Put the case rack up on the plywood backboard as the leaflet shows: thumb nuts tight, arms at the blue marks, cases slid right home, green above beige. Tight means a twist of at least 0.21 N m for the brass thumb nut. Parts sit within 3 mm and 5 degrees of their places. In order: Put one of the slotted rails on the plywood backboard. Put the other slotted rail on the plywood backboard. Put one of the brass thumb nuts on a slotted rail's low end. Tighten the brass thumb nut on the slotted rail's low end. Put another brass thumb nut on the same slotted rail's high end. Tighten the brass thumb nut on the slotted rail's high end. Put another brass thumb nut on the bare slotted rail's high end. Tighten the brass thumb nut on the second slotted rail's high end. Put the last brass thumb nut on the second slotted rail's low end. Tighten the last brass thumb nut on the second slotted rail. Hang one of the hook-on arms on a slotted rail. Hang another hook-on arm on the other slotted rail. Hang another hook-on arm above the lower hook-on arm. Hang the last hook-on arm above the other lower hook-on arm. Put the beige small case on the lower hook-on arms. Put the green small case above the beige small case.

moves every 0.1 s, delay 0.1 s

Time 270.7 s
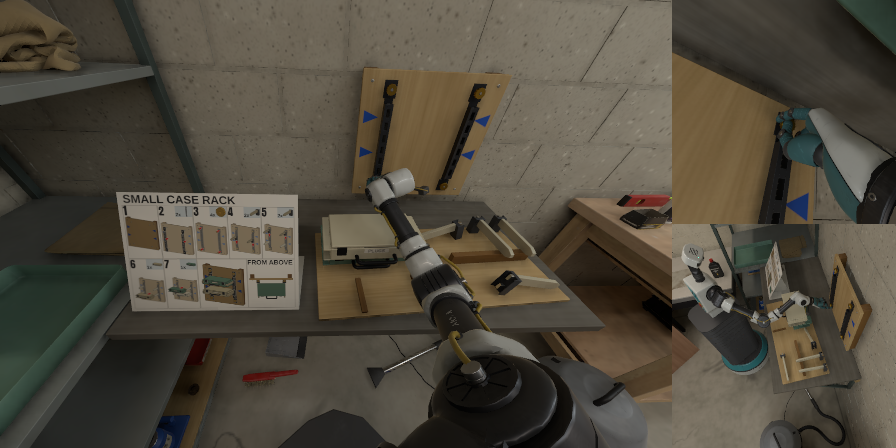C539 R544594446500486599475596514000t532578595i540602623m505540564r490538558l478537554e558599320 E463536

Ri492510497
R498498498i491508498
R506494498i491504499
R513492497i492501500
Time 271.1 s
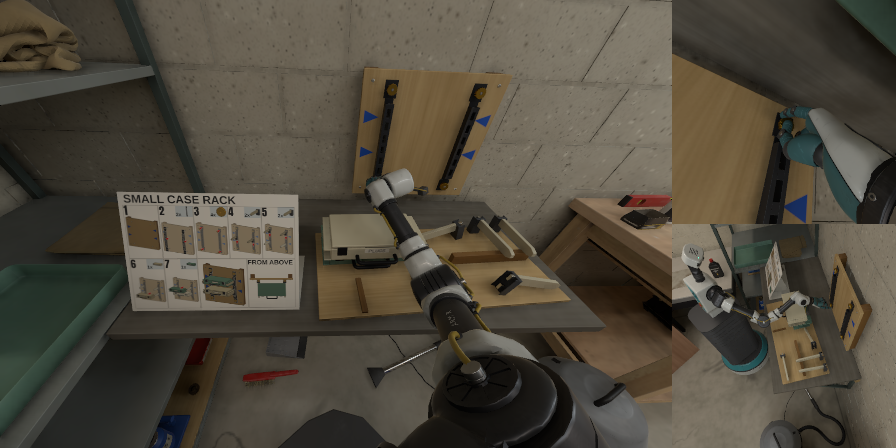C539 R544594445500486599475596513000t532578595i536614619m505540564r490538558l478537554e558599319 E463536

R516493491i493498501
R515496485i496493503
R509498479i497494503
R504499479i501495502
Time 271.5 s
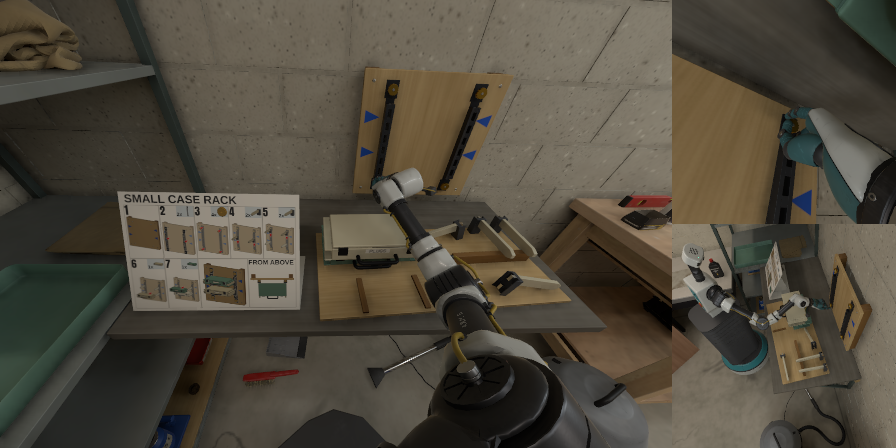C539 R549593443500486599474596513000t532578595i526615619m505540564r490538558l478537554e567597317 E463536

R500499487i503497501
R499499495
hold
hold
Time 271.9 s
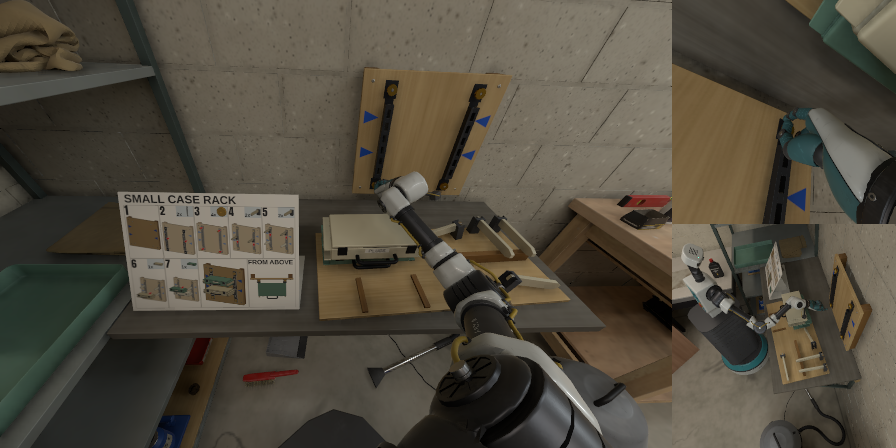C539 R550593438500486599474596513000t532578595i528610621m505540564r490538558l478537554e574596314 E463536

hold
hold
hold
R501498498
hold
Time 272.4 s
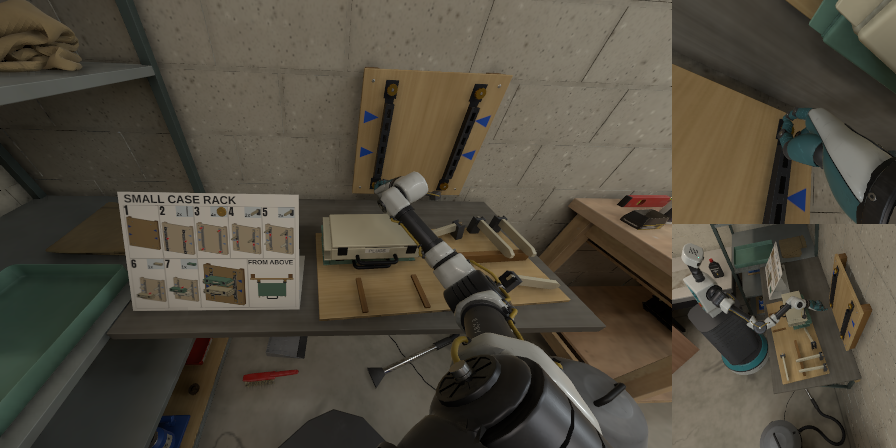C539 R550593438500486599474596513000t532578595i529610621m505540564r490538558l478537554e574596313 E463536

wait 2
Rt500499500
Rt500490511i499499501m500499507
Rt496465527i497498502m500502528r500500502l500500501
Rt490437531i496495503m500527554r500501503l501500501
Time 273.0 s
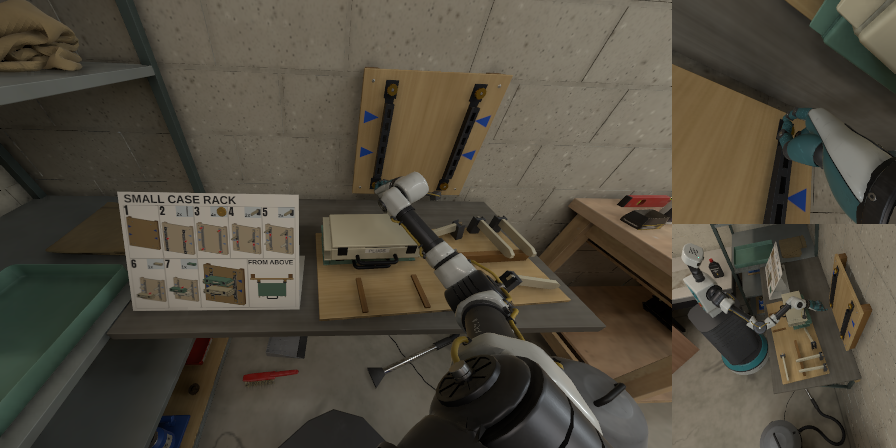C539 R551593438500486599474596513000t532576597i529610621m505539565r490538558l478537554e574596313 E463536

Rt486424518i496496502m501559552r500502506l501501504
Rt486443503i498498501m501557531
Rt491467496m501538508
Rm501519500
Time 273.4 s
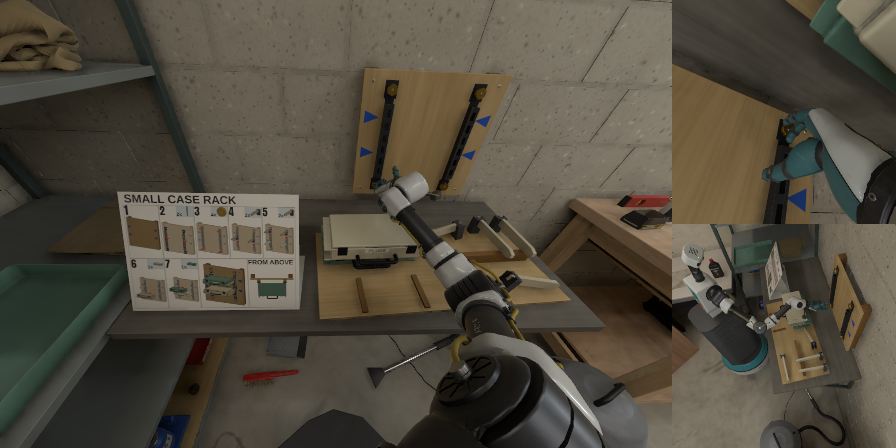C539 R551593438500486599474596513081t519501626i524606624m506588625r490539564l479538558e574596313 E463536

Rr500501501l500501501
Rt500503500i500497501m500498499
R496503496498500498500t500516501i500483501m500489499r500501501
R491510494495500496500m500488500r500500501
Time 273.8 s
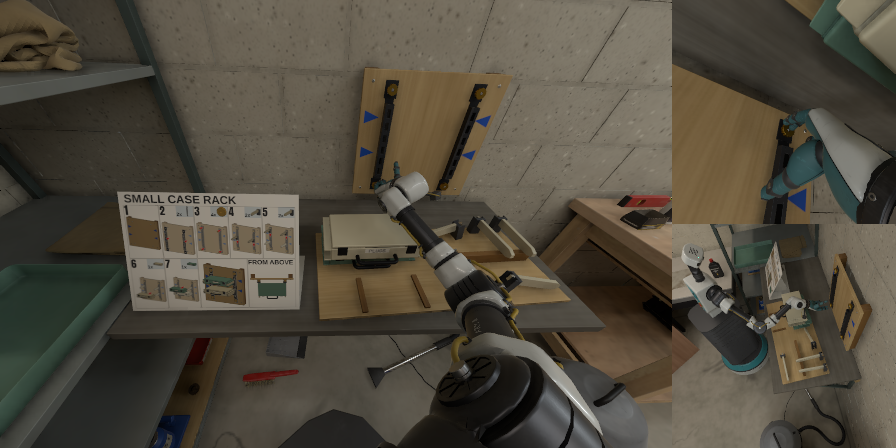C539 R551593438500486599474596513096t515489623i524606624m507604625r490540565l478539559e574596313 E463536

R487518497493499495500t500514500i500487500m500487500
R486523501493498495500t500513500i500488500m500487500
R486523505494498496500t500514500i500487500m500488500
R488519505495498497500t500507500i500488500m500488500
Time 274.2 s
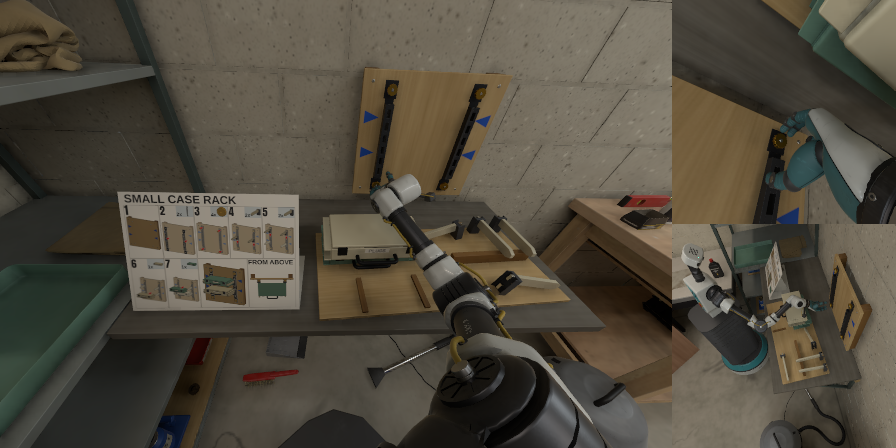C539 R546600437498495600480598505064t515508624i524586625m506587625r490540566l478539559e568600315 E463536

R492511503497499498500t500504500i500495500m500495500
Rt500502500i500497500m500495500
Rt500503500m500497500
Rt499500500m500499500
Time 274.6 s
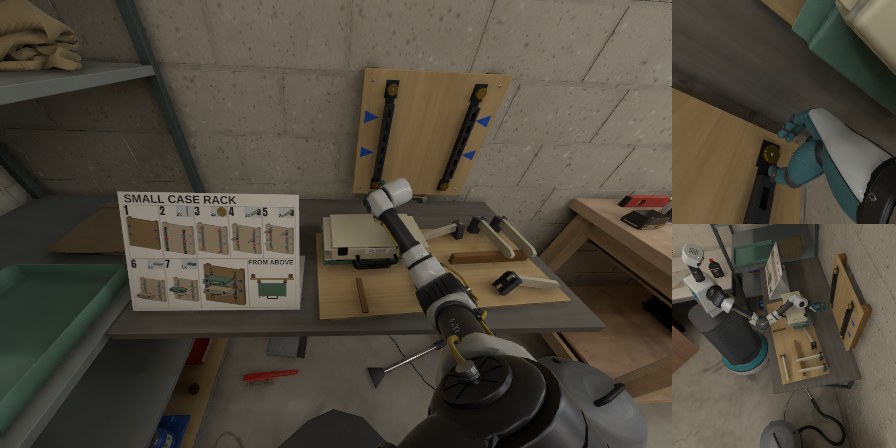C539 R543607439496499600483598500045t515516624i524575625m506577625r490540566l478539559e561602316 E463536

R500498499t500508499i499495499m500496499r500500499l501500499
Rt500502500i500499500m500499500r500501500l501500500
Rt501508499i499496500m500496500r500500498l500500499
R499497501t500498501i500503501m500501501r500500501l500500501
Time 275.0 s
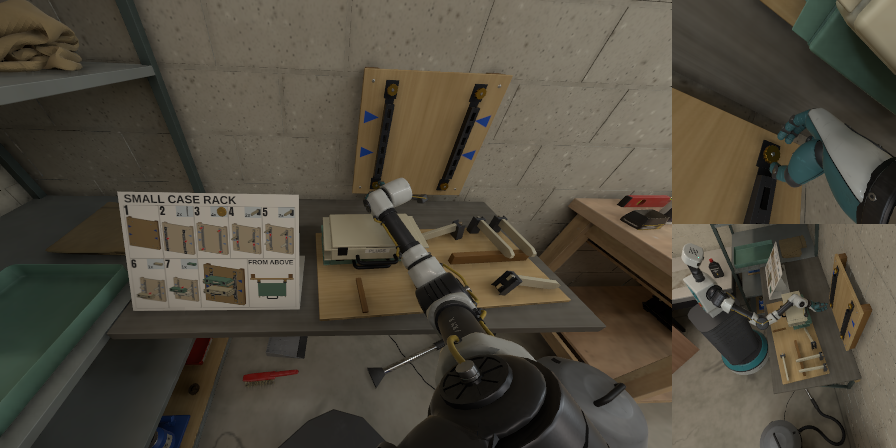C539 R543607439496499600483598500036t515522624i523572625m506573624r490540566l479539559e561602316 E463536

R500497507
R501497513r500500501
R500498515t500498500i500501500
R499498512t500507500i500494500m500495500
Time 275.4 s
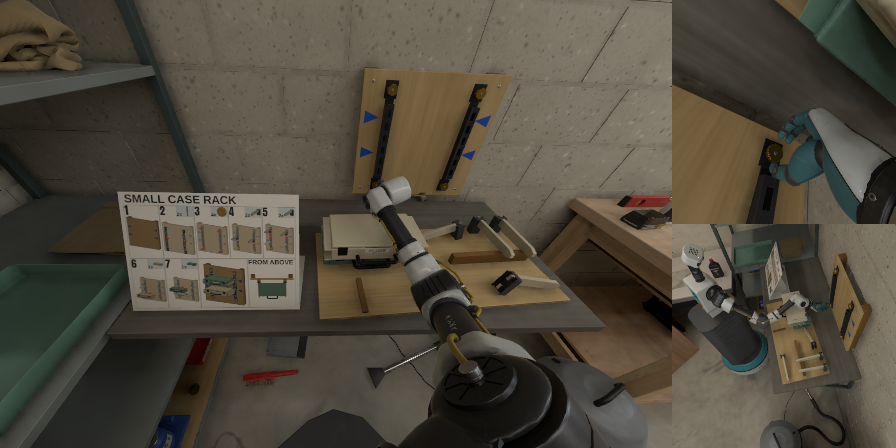C539 R543606443496499600483598500039t515520625i523574626m506574625r490540566l479539560e557601319 E463536

R499498507
R500497502i500494500m500495500
Rt500506500i500494500m500495500
R500498499t500500499i500494500m500495500
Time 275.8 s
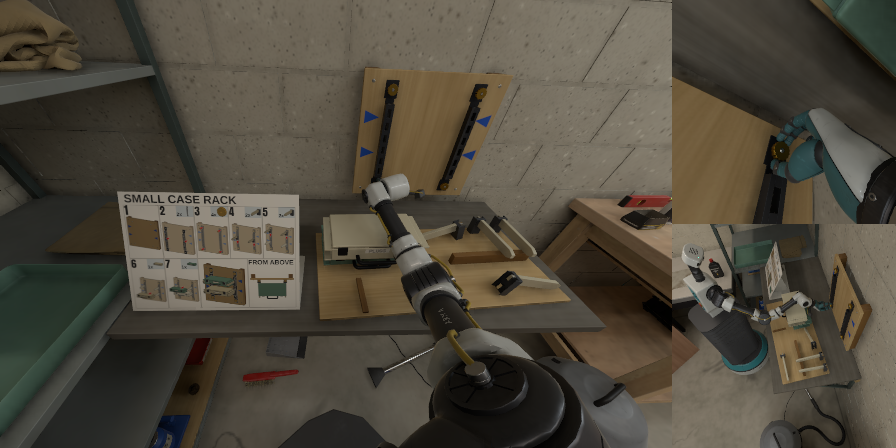C539 R543606446496499600482598500028t515526625i523569626m506569625r490540566l479539560e553599321 E463536

R500498499t500503499i500498499m500498499
Rt502520494i499492497m500492497r500500498l500500498
Rt504535487i498485495m499486494r500500497
Rt505541481i497480493m499482492r500500497l501500497
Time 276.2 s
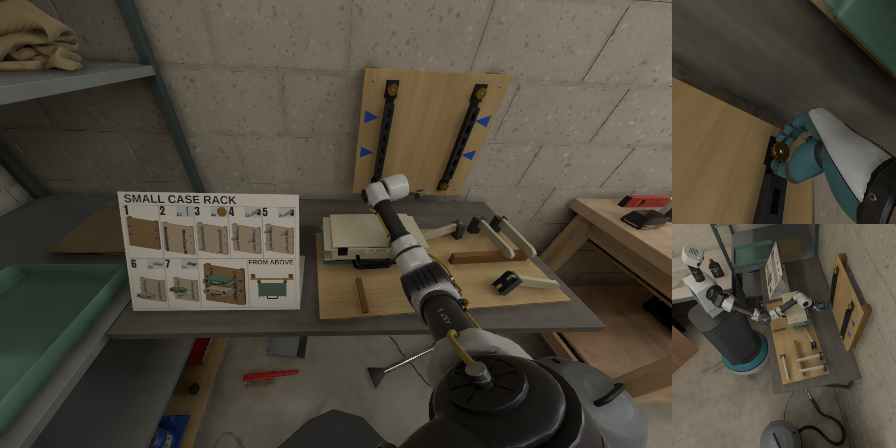C539 R543607447496499600483598500025t515527624i524566625m506567625r490540566l479539559e553599321 E463536

Rt505539482r500500497l501501497
R500499498500500501500i497479492m499481491r500500497
R500499498500500505500r500500497l501500498
R500499498500500510500r500500497l500500498
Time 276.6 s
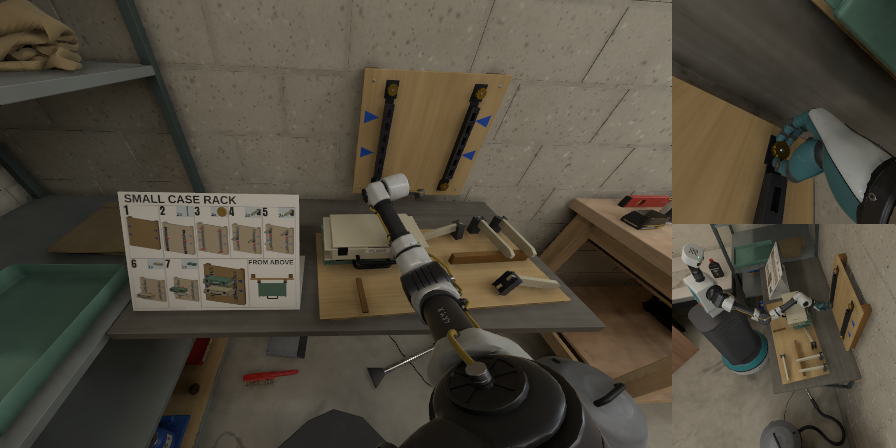C539 R543606447496499600482598500022t514529624i523566625m506566625r490540562l479540556e553599322 E463536

R500498498499500515500
R500498498499500517500t507539481m501482492r500501497l500500498
R499498498499500519500
R499498498500500520500t509539482l500501498
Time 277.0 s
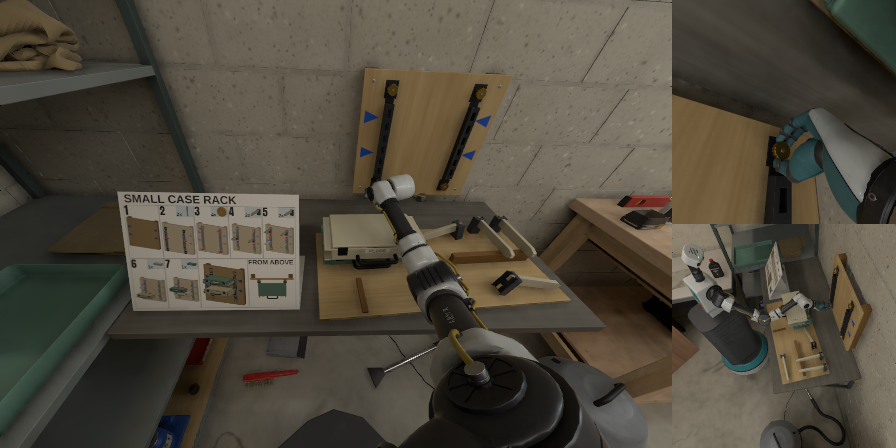C539 R543606447497500600465594499022t512529624i524565625m505566625r490540559l479540553e556597321 E463536

R499498498500500520500
R500498498500500519500r499501499
R500497498499500520500
R500497498499500520500t511539481l500501499
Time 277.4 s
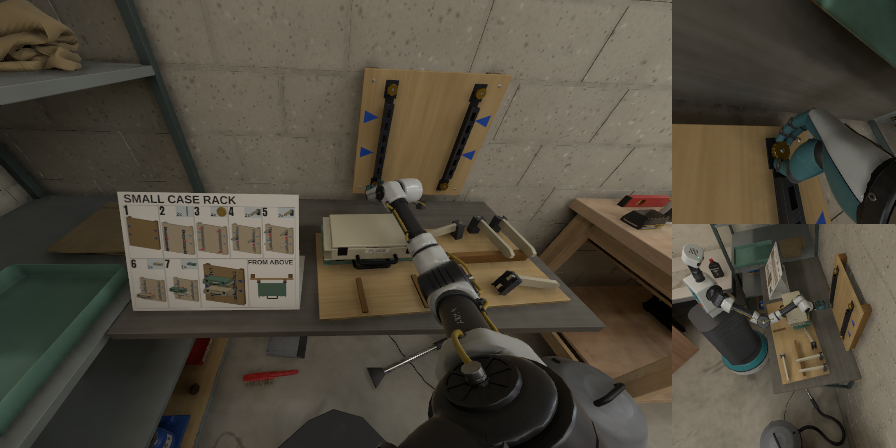C539 R543607447497500600442581499022t511529624i524565625m507567625r490541557l478541552e562596320 E463536

R499497498500499519500t513539481r500501499
R499497498500499517500
R499497498500500514500
R498495497500500510500i497483494m498479491
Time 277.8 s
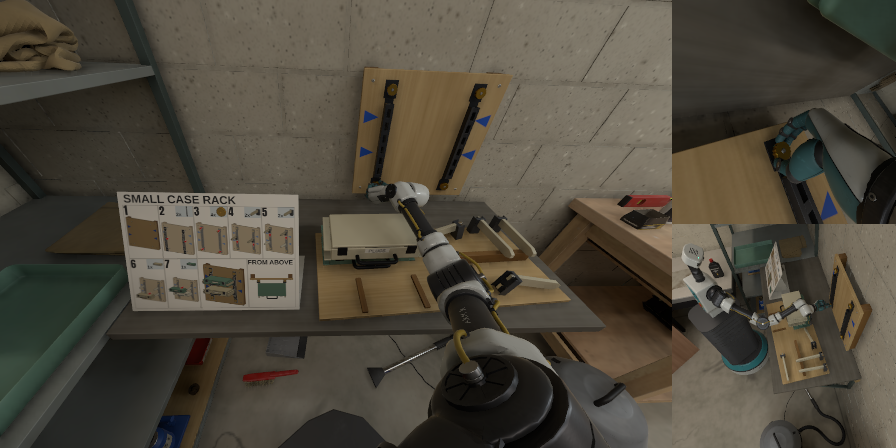C539 R543607447497500600423563498020t515530624i524563625m507567625r490542556l478542551e566594319 E463536

R498495497500500506500
hold
R498495498501500501500
hold
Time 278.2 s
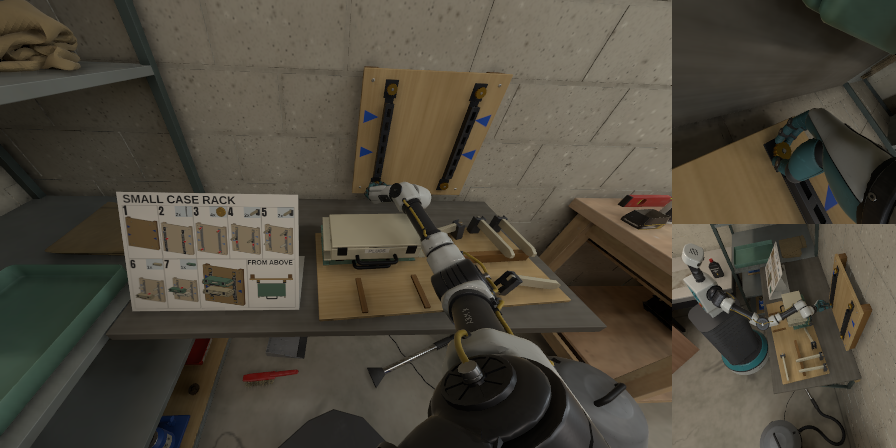C539 R543607446497501600417556497020t515530624i525562625m507568625r490542556l478542551e567593318 E463536

hold
R498495496t508534485i496485494m498481491r500501500
Rt504516495i498493498m499491497
R498495496t500499500i500501500m501500500r500499500
R498494495t500498500i501503500m501503500r500499500
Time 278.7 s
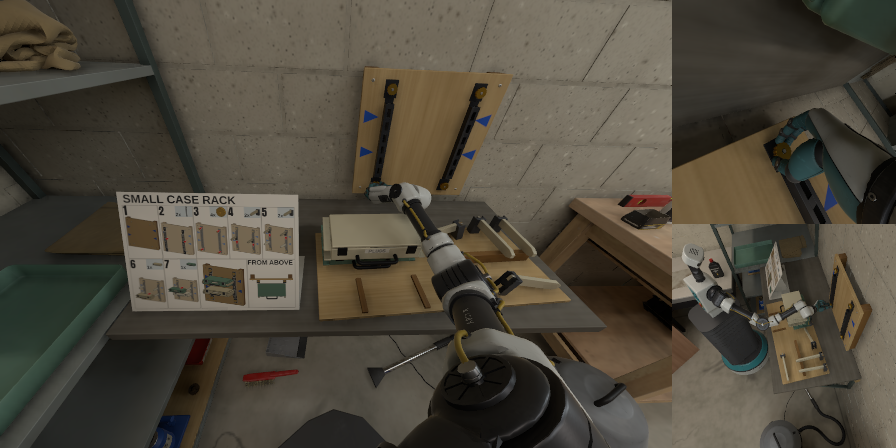C540 R543607446497500600417556498020t515530624i524563625m507568625r490543556l478542551e568593318 E463536

R498495495t500496500i501504500m500504500
R499496495t500490500i500509500m499510500r500499502l500499501
R500498496t500489500i499509500m499507500r500499506l501498505
Rt500494500i498507500m499501500r500499506l500499504
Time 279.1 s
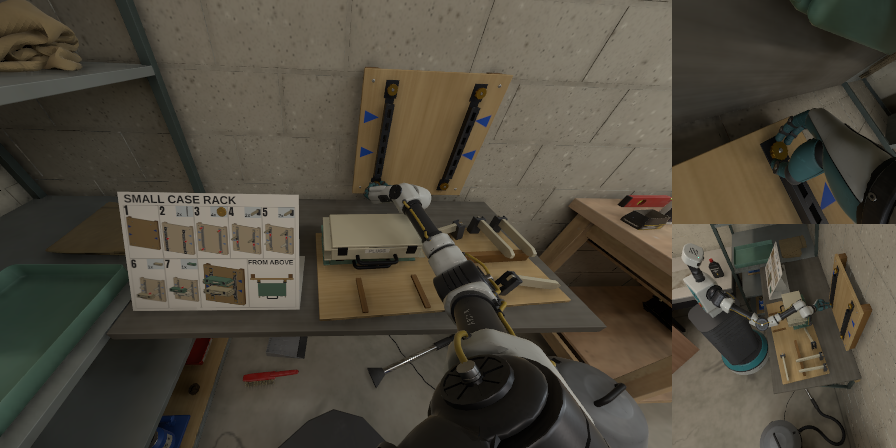C539 R543606446497500600417556498031t515524624i526569625m507573625r490542556l478542551e569594318 E463536

Rt500499500i499502500l501498504
Rr500500502l501499504
Ri500499500r500500502l501499504
R499497498500500498500r500500502
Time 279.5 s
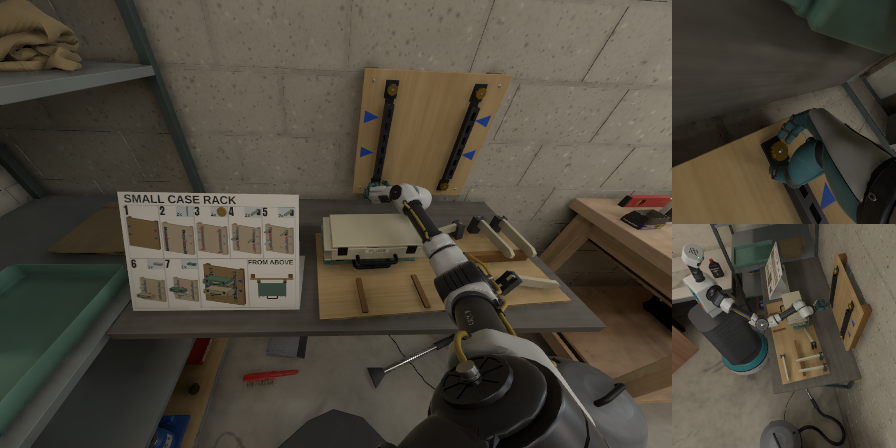C539 R543607446497500600417556498041t515518624i524575625m506574625r490541562l479539556e569594318 E463536

R499497498500500493500r500500502
R499497499500500488500r500500502l500500501
R500498499501500485500
R500498499501500483500
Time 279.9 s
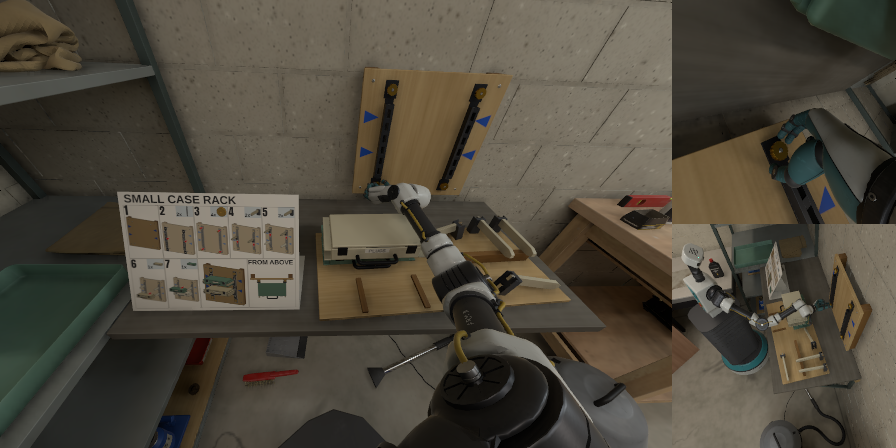C539 R543606446497500600422563498041t515519624i524574625m506574625r490541565l479539559e568594318 E463536

R499498499501500481500
R499497499501500480500
R499498498501500480500
R500497498501500481500
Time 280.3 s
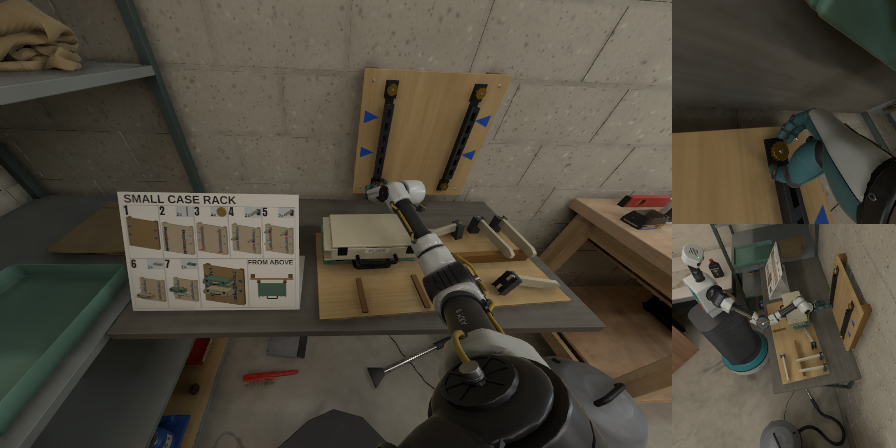C539 R543607446497500600440580498041t515519624i524574625m506574625r490541566l479539560e563596319 E463536

R500497498500501481500
R500498499501501481500
R499498499501500482500
R499498499501500484500t499500500
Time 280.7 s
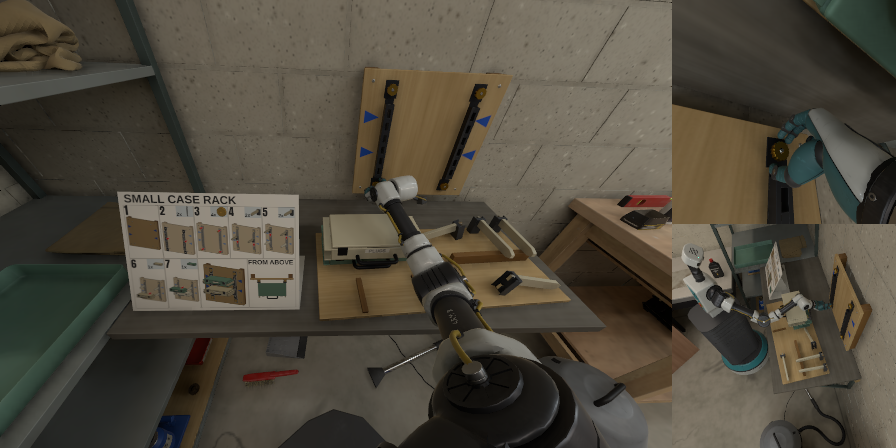C539 R543607446497500600464593499040t516519624i524574625m506574625r490541566l479539560e558598320 E463536

R500497498500500487500
R499497499500500491500t499504500i500495500m500495500
R500497500
Rt499504500m500495500
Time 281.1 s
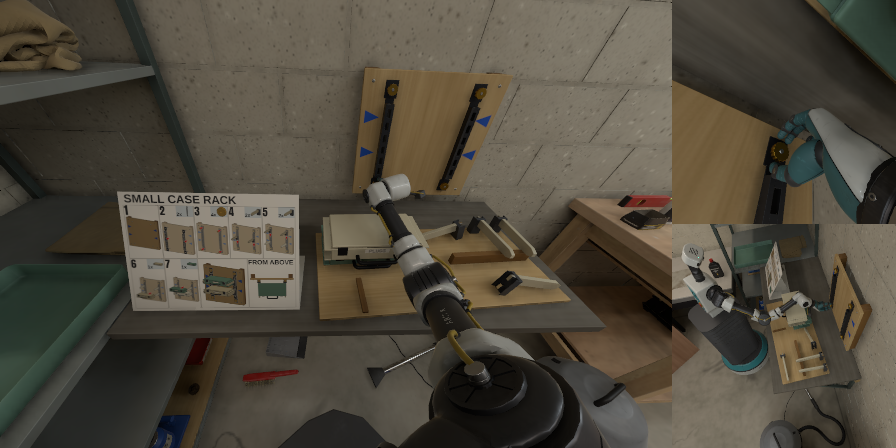C539 R543607446496500600482598499037t516521624i524573625m506573625r490541566l479539560e553599321 E463536

Rt500504500i500495500m500495500
Rm500495500
Rt500504500i500495500m500499500
Rt500501500i500495500
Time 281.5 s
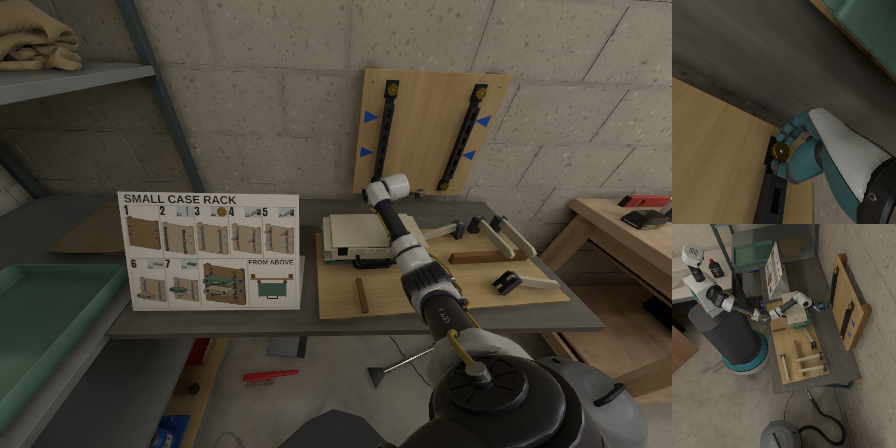C539 R543607446496500600483598499027t515526624i524567625m506568626r490541566l479539560e553599321 E463536

Ri499500500m500498499
Rt501514496i499494498m500490497r500500499l500500499
Rt503526491i498488496m499485494r500500497l501500497
R499497499501500503500t503528490i498486496m499485494
R499497498500500507500t503528490i498486496m499484494r500500497
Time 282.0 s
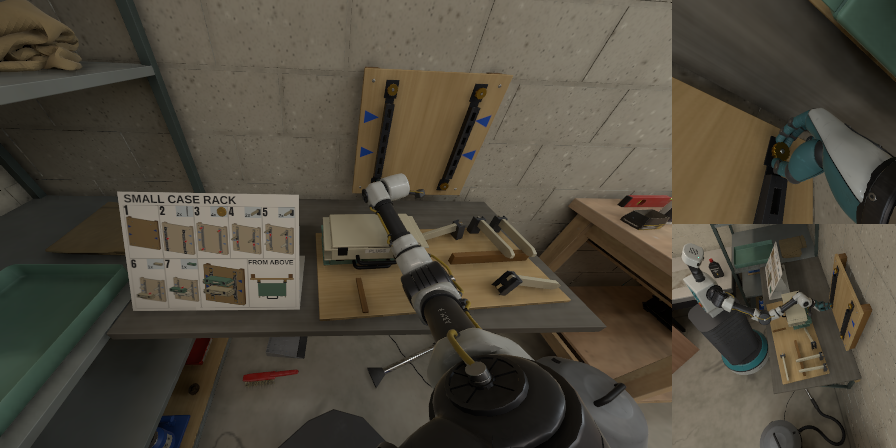C539 R543607446496500600483598499023t515528624i524565625m506567625r490541565l479539559e553599321 E463536

R499497498500500511500t503530488i498486495m500483493r500500497l501500497
R499497498500500515500t504533486i497484494m499481492
R499497498500500518500t506537483i497483493m499479490r500500497
R499497498500500520500r500500497l500500498
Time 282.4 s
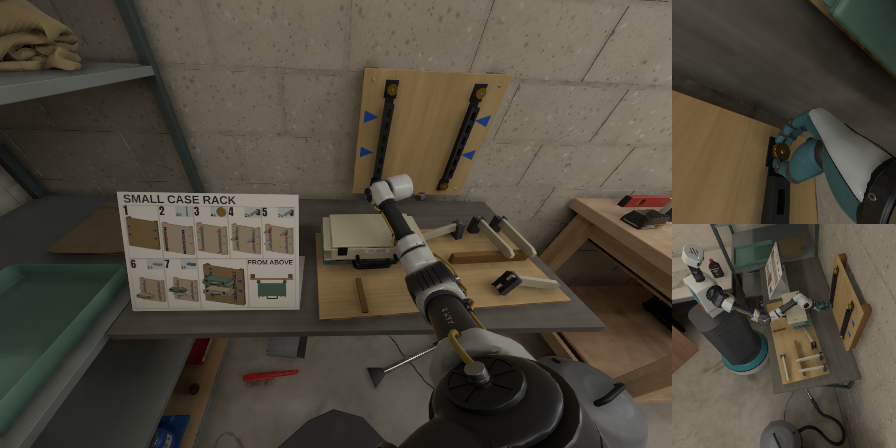C539 R543607446497500600470595499021t513528624i524563625m507567625r490541561l480539555e555598321 E463536

R498496498500500520500t510537483m499478490l500500498
R498496498500500520500r500501497l500501498
R498496498500500521500
R498496498500500521500t514537483l500501499
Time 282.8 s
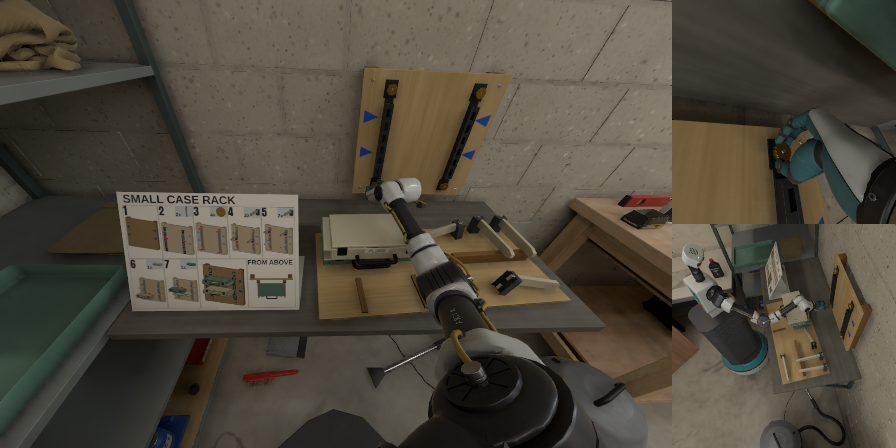C539 R543607446497500600446584499021t509529623i525562624m507568626r491541558l479539553e561596320 E463536

R498496498500500520500
R498496498500499519500t517536483m499477489r499501499l500501499
R498495498500499517500
R498495498500500514500
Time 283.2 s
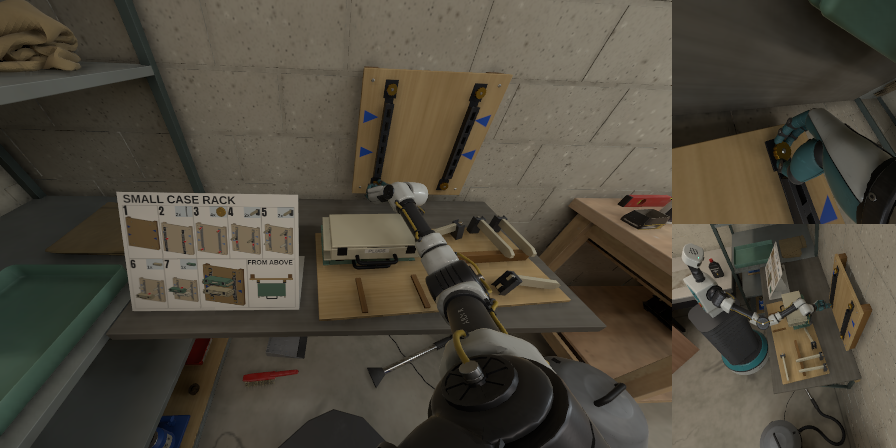C539 R543607447497500600426567498019t507530623i526561624m505567625r490542557l479540552e565594319 E463536

R497495498500500510500t518536483i495484494m501477490r500501499l500501500
hold
Rt520536483i495483494
hold
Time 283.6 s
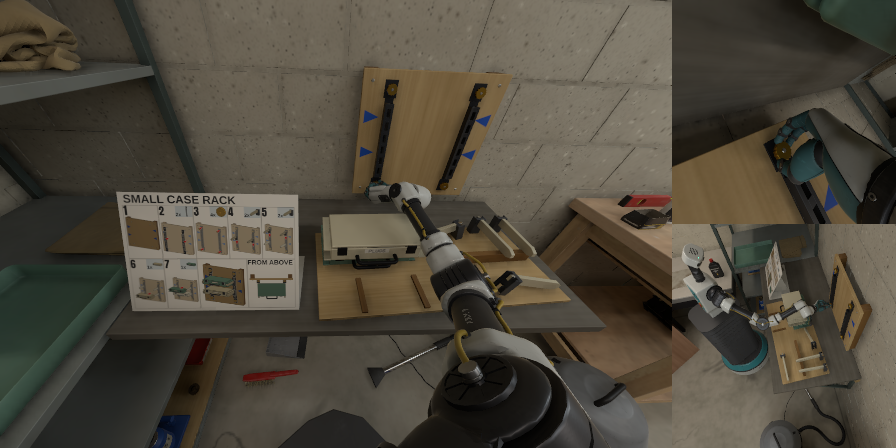C539 R543607447497501600418557497019t507531623i526562624m505567625r490543556l478542551e567593319 E463536

Rt521536482i494482492
Rt515528489i495486494m500482492
R498496497t506510498i498495499m500494498
R498495495t500499500i500501500m500501500
Rt500497500i500503500m500503500
Rt501495500i500505500m500504500
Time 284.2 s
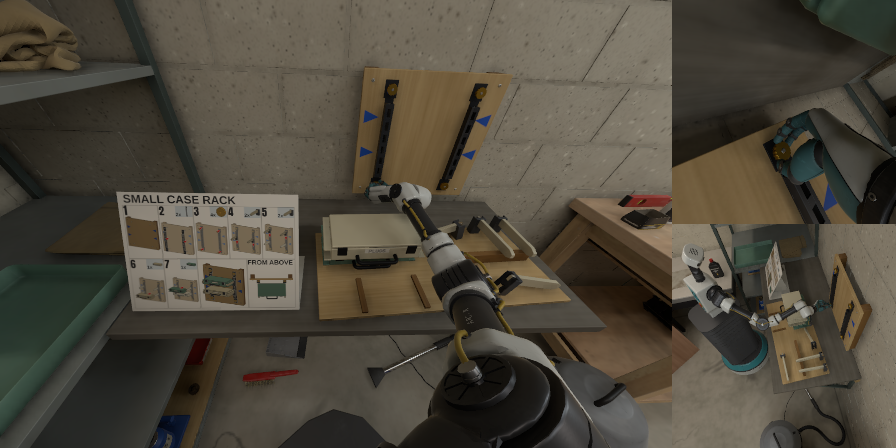C539 R543607446497500600418557497022t507529623i527563625m506569626r490543556l478542551e568593318 E463536

R498496496t504489501i499511500m500509500r500498504l501498502
R500498493t506491501i497511500m500505500r500499503l501497503
R502499484t506495501i496508500m500501499r500498507l500499504
R505498474499500499500t504496500i497505500m501502499r500499504l500499503
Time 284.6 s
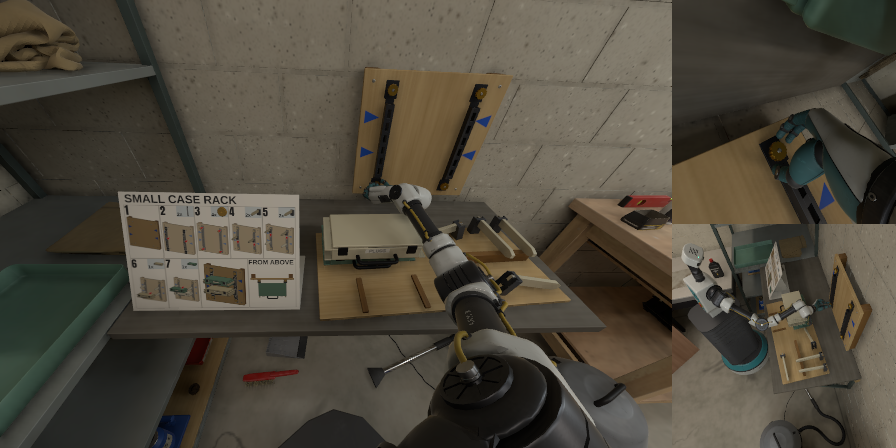C539 R543606445497500600417556498041t512519624i526575625m506576626r490541559l479539553e569594318 E463536

R515496470492500496500t502496500
R528493472485501492500r500500502l500500502
R540491476480502488500r500500502l500500502
R546492479477503487500r500500502
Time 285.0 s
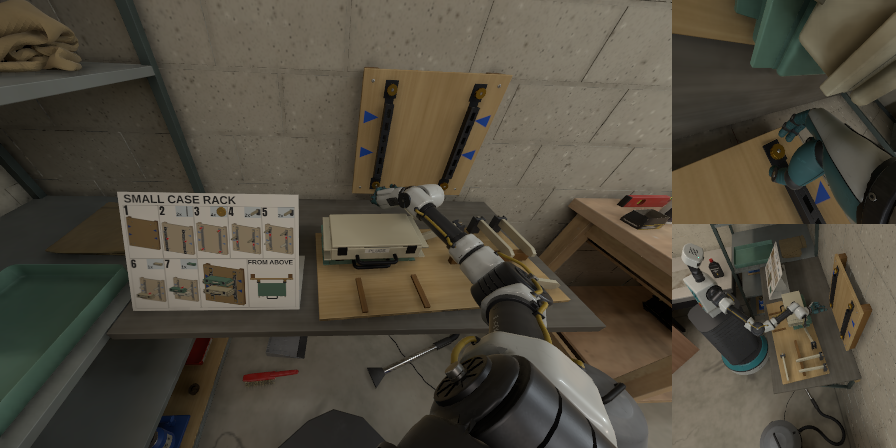C539 R551606434498513599421561490048t514515624i523578625m507578625r490540563l478539556e584587311 E463536

R550492478476503486500r500500502l501500502
R552493475475504486500r500500502
R553496469475504485500l501500502
R550499464475504485500l500500501
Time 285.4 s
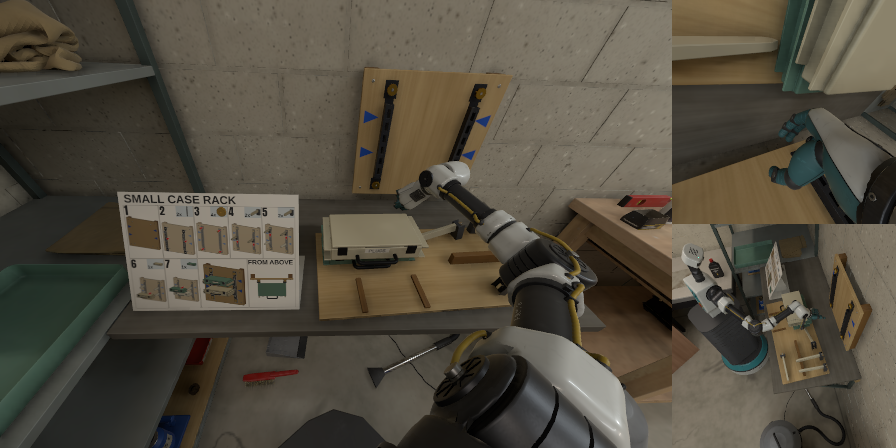C539 R571605426508544589433569472048t514515624i523578625m507578625r490540566l479539559e591572311 E463536

R542502459475503485500
R533503455474503487500
R525504452474503488500
R520504450474503488500
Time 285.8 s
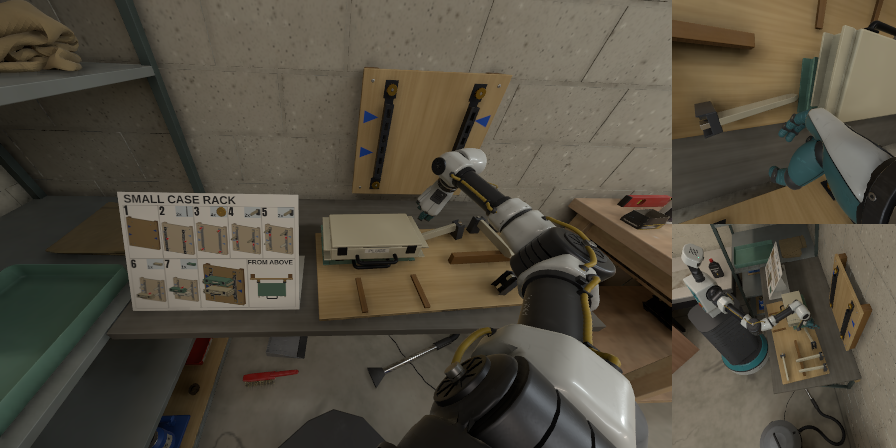C539 R587608410522568570445568451048t514515624i523578625m507578625r490540566l479539559e593565312 E463536

R516505453475502489500
R514504456477502491500
R511504465482501493500
R508502473486501495500
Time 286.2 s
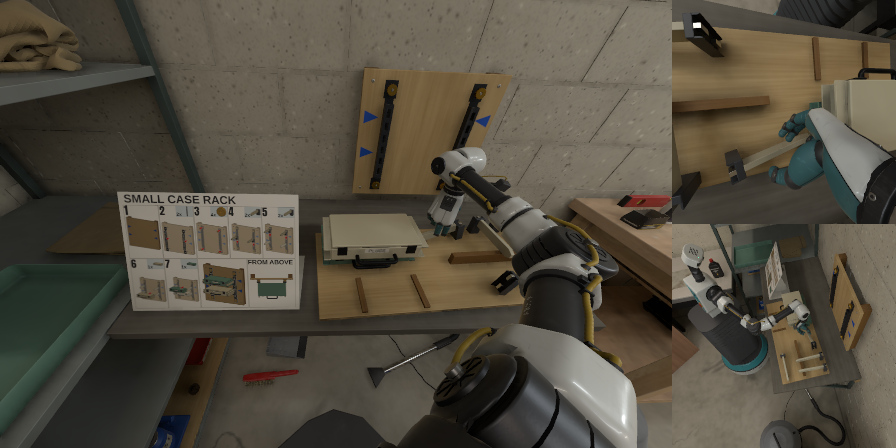C539 R594611392534582545453557432048t514515624i523578625m507578625r490540566l479539559e593564311 E463536

R504501483492501497500
R501499491
hold
hold
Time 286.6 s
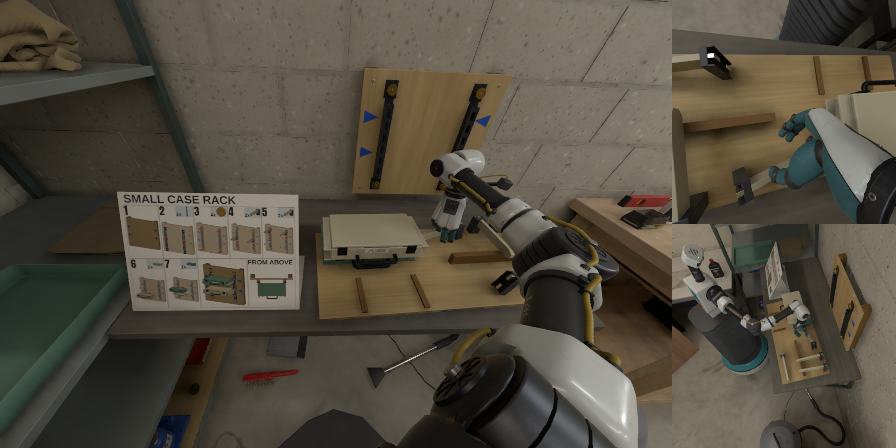C539 R596611387538585537455552427048t514515624i523578625m507578625r490540566l479539559e593565311 E463536

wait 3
R499499497
hold
R499499497
hold
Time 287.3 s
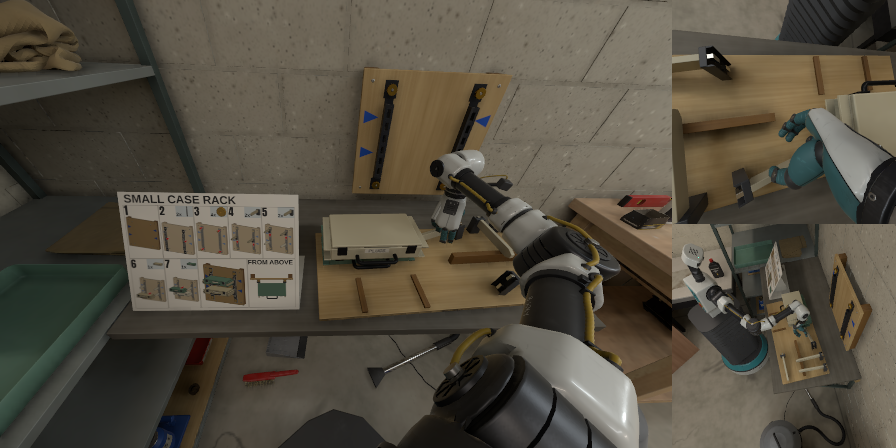C539 R596612387538585537455552427048t514515624i523578625m507578625r490540566l479539559e593564311 E463536

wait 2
R500496497
R500491497e499499500
R500484497e497498501
R500477497e495496501
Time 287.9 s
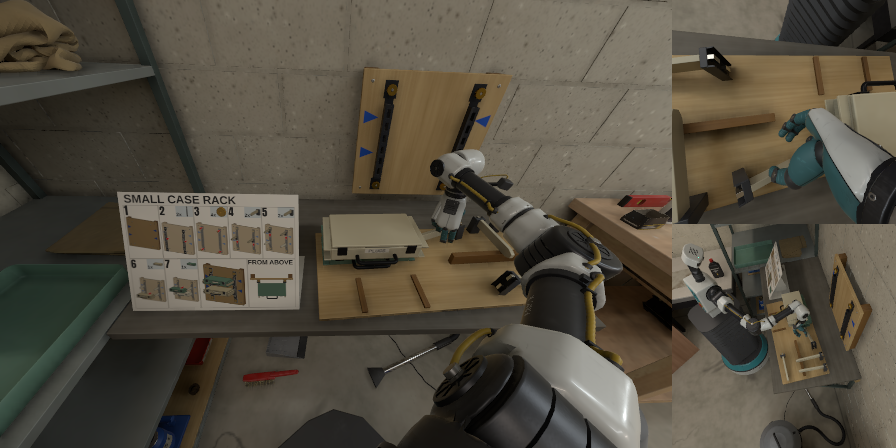C539 R596611387538585537455552427048t514515624i523578625m507578625r490540566l479539559e593564311 E463536

R500473497e493494502
R499473497e492491502
R499475497500500500500e492490502
R499476497e492488502
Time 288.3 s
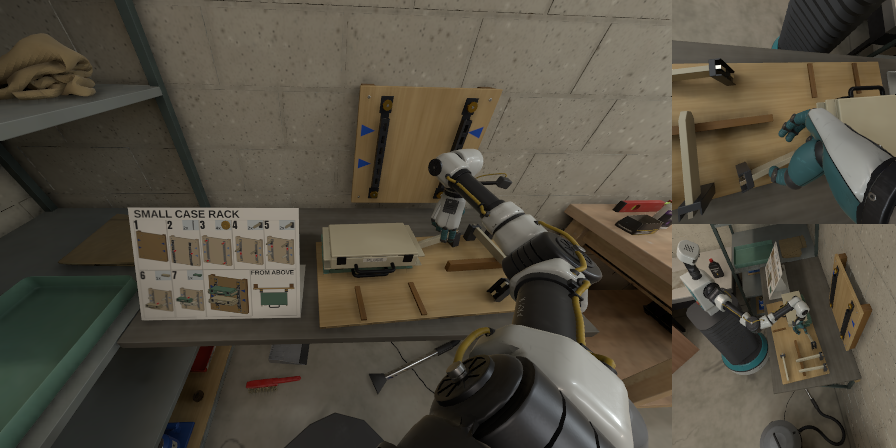C538 R594610389538585537454552428048t514515624i523578625m507578625r490540566l479539559e590569314 E463536

R499474498e492487503
R499475498e493486503
R499477498e494486502
R500480497e495485502
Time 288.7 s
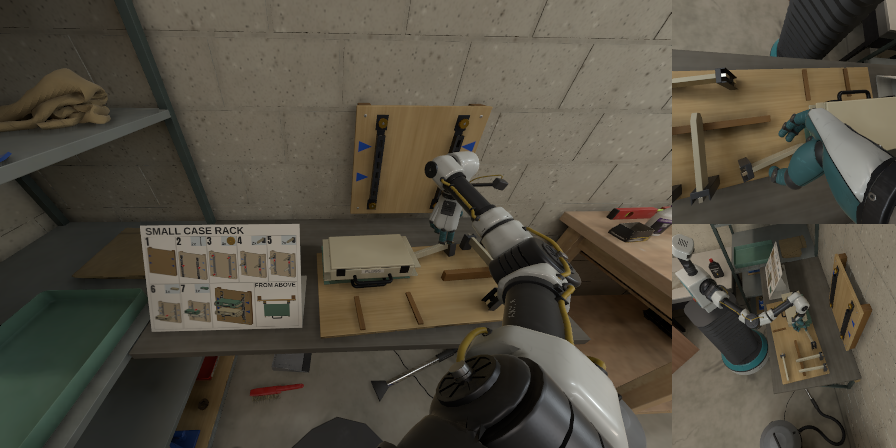C537 R592611392537585537454552427048t514515624i523578625m507578625r490540566l479539559e585574317 E463535

R500479498e495484502
R499478498e495483502
R499477498e496482501
R499479497e497482500
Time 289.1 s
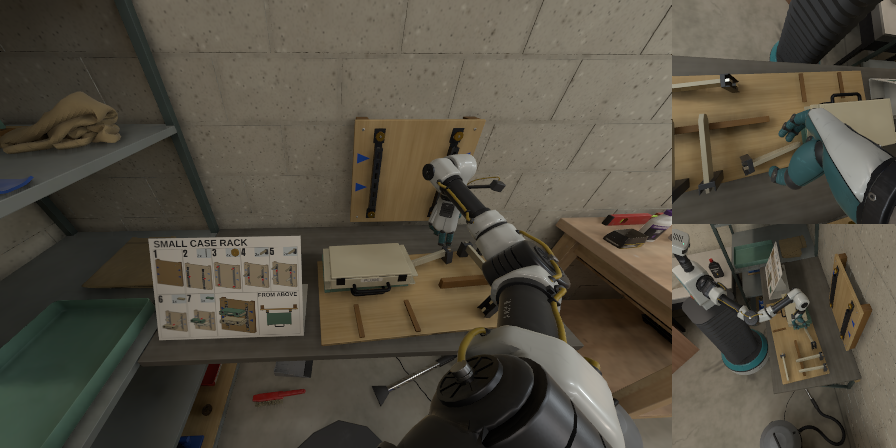C536 R591612393537585537455552427048t514515624i523578625m507578625r490540566l479539559e583576319 E463536

R499483497e498482500
R499489497e498487499
hold
hold
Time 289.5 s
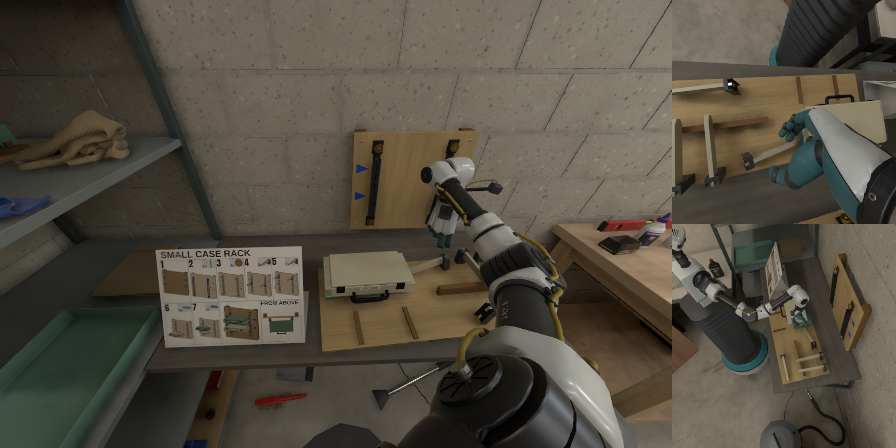C536 R590614394538585537455552427048t514515624i523578625m507578625r490540566l479539559e582577319 E463535

hold
hold
hold
hold
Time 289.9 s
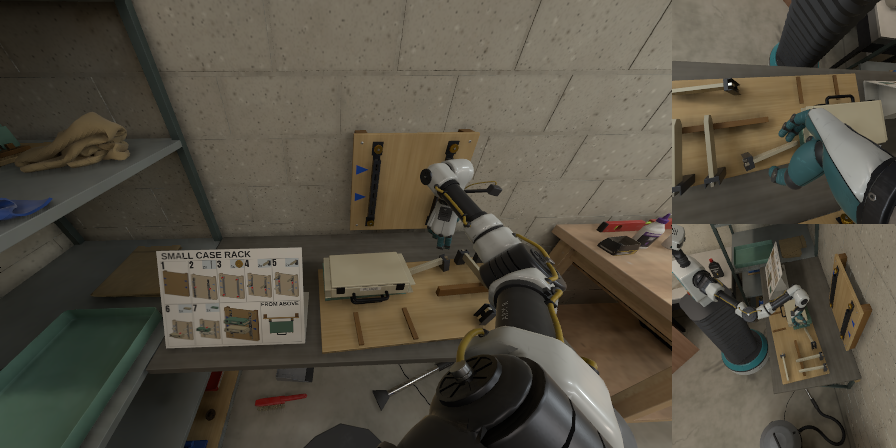C536 R590614394538585537455551427048t514515624i523578625m507578625r490540566l479539559e582577319 E463536

B502498507
B506493522
B511488539
B515483553
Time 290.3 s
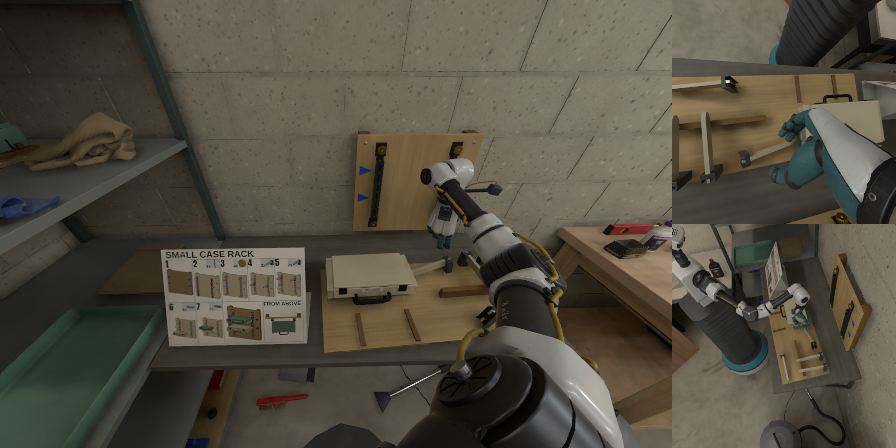C536 R590613394538585537455552428048t514515624i523578625m507578625r490540566l479539559e582577321 E463536

B519480563
B521478569
B521478571
B519480566
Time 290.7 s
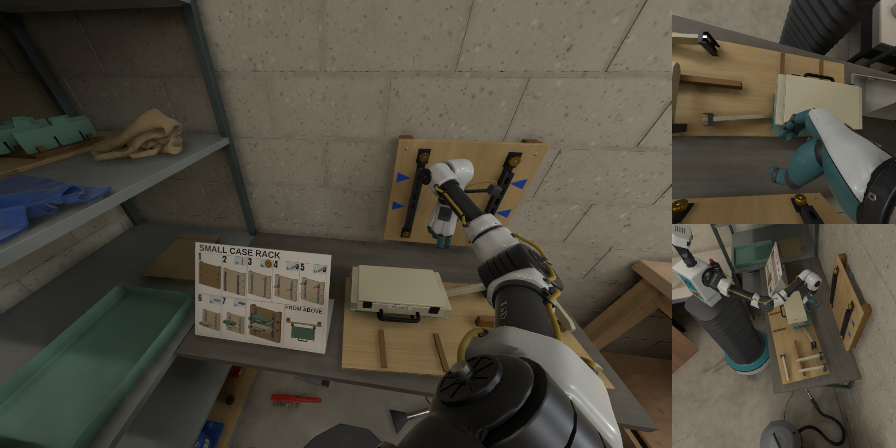C536 R590614394537585537454551427048t514515624i523578625m507578625r490540566l479539559e581577320 E463536

B517482558
B514486546
B510490533
B504496515
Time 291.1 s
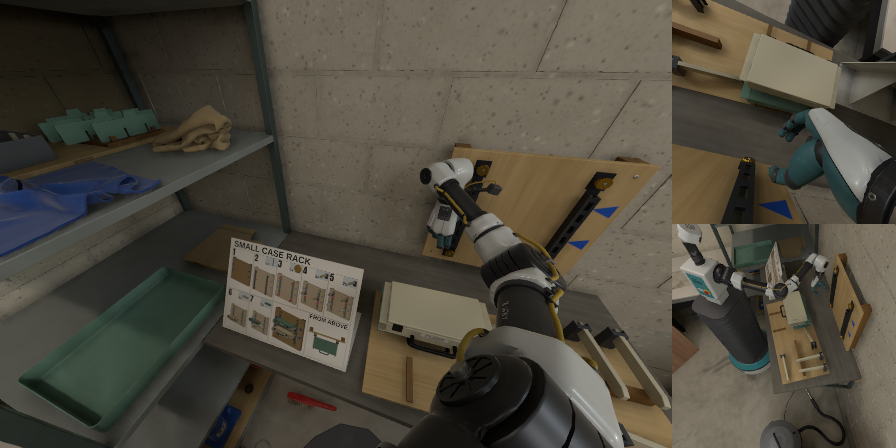C536 R590614393538585537455551427048t514515624i523578625m507578625r490540566l479539559e582577318 E463536

hold
hold
hold
hold
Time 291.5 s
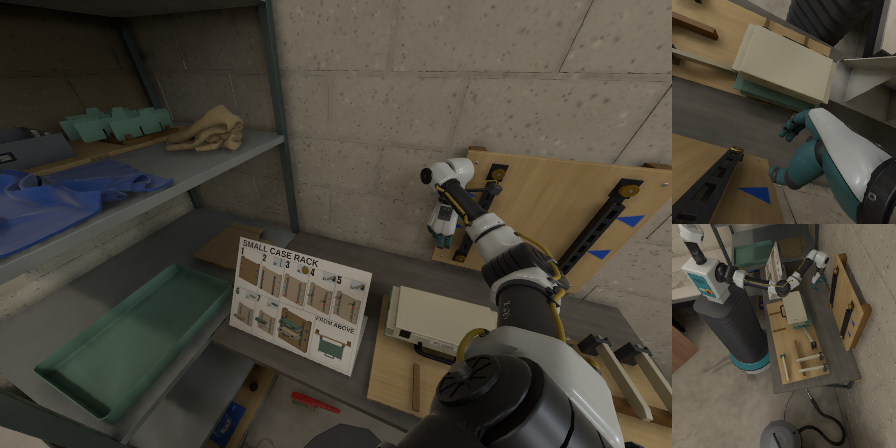C536 R590614393538585537455552427048t514515624i523578625m507578625r490540566l479539559e583577319 E463536

hold
hold
hold
hold
